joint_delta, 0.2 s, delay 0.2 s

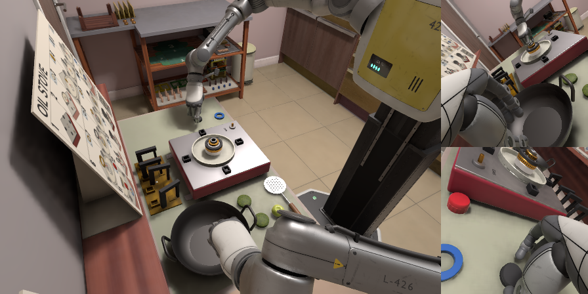R joints 21 82 -51 97 118 -36 -66, 486 -487 14, 0 1 -100, 51 86 1, 26, tips 15 21 122, 17 80 124, 7 47 80, -11 44 71. L joints 55 48 -51 86 110 -62 -57, 666 140 158, 0 -20 -98, 0 98 -20, 26, tips 15 -30 134, 25 -71 135, 7 -72 135, -11 -43 71. Torso joints 794. Base. Camera 799 350 699, -32 -64 -69, -90 44 1

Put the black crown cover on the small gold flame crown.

R496490499492494504496499t500501500i500498500m500500500r500500499 L500500500500500500500501t500500500i500500500m500500500r500500500 B500500500
